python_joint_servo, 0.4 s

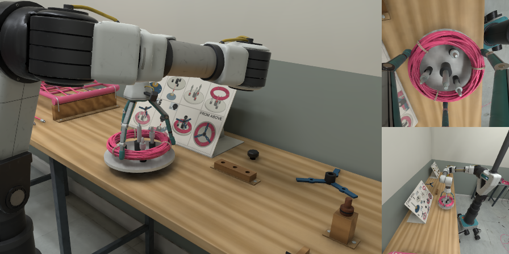R joints 82 32 -86 104 -99 90 124, 454 -35 71, 0 0 -100, -61 79 0, 175, tips 0 -102 196, 89 51 196, -87 50 196. Torso joints 340. Camera -394 -666 522, 83 44 -35, 48 -88 2
arm.servo_j([1.433, 0.562, -1.510, 1.816, -1.731, 1.576, 2.164])
arm.gripper.move(0.175)
arm.move_thumb(0.000, -0.102, 0.196)
arm.move_index(0.089, 0.051, 0.196)
arm.move_middle(-0.087, 0.050, 0.196)
torso.move(0.340)

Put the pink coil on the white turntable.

arm.servo_j([1.409, 0.560, -1.523, 1.808, -1.758, 1.552, 2.162])
arm.move_thumb(0.000, -0.079, 0.203)
arm.move_index(0.065, 0.035, 0.204)
arm.move_middle(-0.062, 0.033, 0.204)
